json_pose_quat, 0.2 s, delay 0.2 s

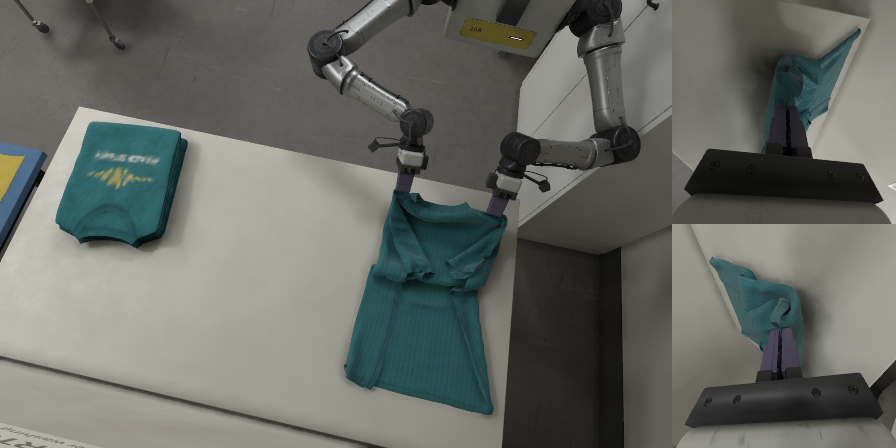R 625 -172 100, 74 6 -67, -66 -12 -74, 2. L 628 85 96, 74 -1 -67, 67 -8 74, 2. Base. Camera 1146 -268 1138, -33 -5 -94, -24 97 3
{"right": {"position": [0.625, -0.172, 0.100], "rotation": [0.290, -0.693, 0.595, -0.286], "gripper": 0.002}, "left": {"position": [0.628, 0.085, 0.096], "rotation": [0.278, 0.675, 0.617, 0.293], "gripper": 0.002}, "base": [0.000, 0.000, 0.000]}

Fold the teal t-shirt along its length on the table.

{"right": {"position": [0.657, -0.172, 0.100], "rotation": [0.290, -0.693, 0.595, -0.287], "gripper": 0.000}, "left": {"position": [0.660, 0.086, 0.097], "rotation": [0.279, 0.675, 0.617, 0.294], "gripper": 0.000}, "base": [-0.030, -0.002, 0.000]}
